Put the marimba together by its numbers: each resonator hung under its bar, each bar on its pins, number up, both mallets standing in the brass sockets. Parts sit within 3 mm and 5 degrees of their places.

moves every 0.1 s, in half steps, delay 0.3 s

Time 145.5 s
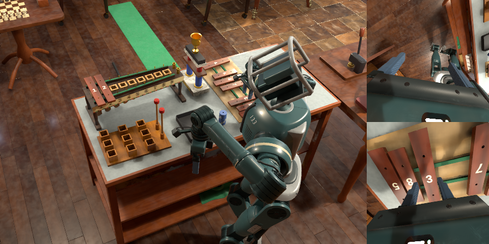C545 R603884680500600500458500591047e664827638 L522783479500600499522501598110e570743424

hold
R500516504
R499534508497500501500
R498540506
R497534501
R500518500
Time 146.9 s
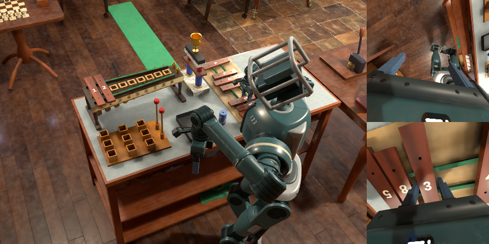C545 R602892681500600499458500591040e663829638 L522783479500600499522501598110e570743424

hold
R500472500500500500490
R497442501500504500500e503492503
R485424507500520500500e491496514
R470416516500538500500
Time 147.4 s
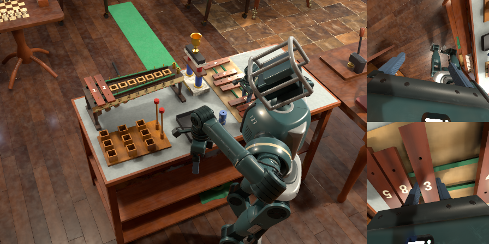C545 R602888681500600499458500591039e663829638 L522783479500600499522501598110e570743424

R455412523501548498500
R447410527501552498500
R444410530500554500500e452460563
R442410529500554500500e447458561
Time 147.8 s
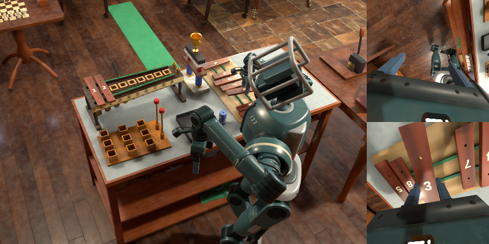C545 R595869685500600500487500599039e658827644 L522783479500600499522501598110e570743424

R442410529500554500500
R442410529500554500500
R444412530500554500500
R444412530502554501500
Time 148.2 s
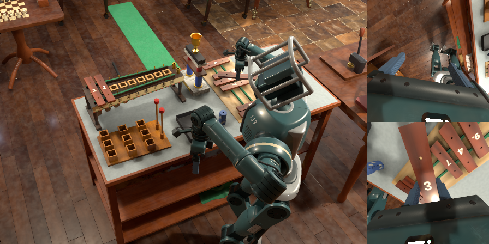C545 R583852691500600500524500597039e646820658 L522783479500600499522501598110e570743423

R443410527502554501500
R443410527500554500500
R444410530500554500500
R444412530502552501500
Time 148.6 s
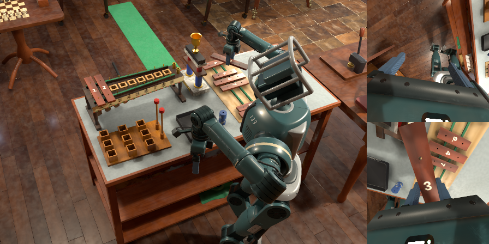C545 R571832698500600500561500579039e633805668 L522783479500600499522501598110e570743423

R443412527502552501500
R443412527502554501500
R445420526502550501500e428418487
R452434525502542501500
